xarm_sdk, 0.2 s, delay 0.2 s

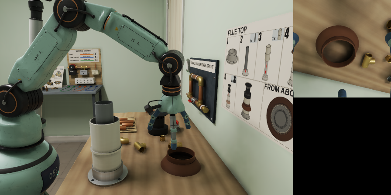R 525 -55 149, 2 15 -99, 0 99 15, 142, tips 0 -83 146, 72 41 147, -71 41 147. Base. Camera 433 -725 429, 1 98 -22, 100 -2 -1
arm.set_servo_cartesian([525.3, -55.0, 149.1, 171.2, 0.9, 179.8])
arm.set_gripper_position(850)
arm.move_thumb(0.0, -82.6, 146.5)
arm.move_index(71.5, 40.9, 146.8)
arm.move_middle(-71.4, 41.2, 147.0)
base.move(0.0, 0.0, 0.0)

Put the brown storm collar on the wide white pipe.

arm.set_servo_cartesian([567.6, -64.2, 95.7, 168.2, -0.1, 179.9])
arm.move_thumb(0.0, -81.6, 146.2)
arm.move_index(71.4, 41.0, 146.9)
arm.move_middle(-71.2, 41.3, 147.1)
base.move(-0.1, 0.2, 0.0)
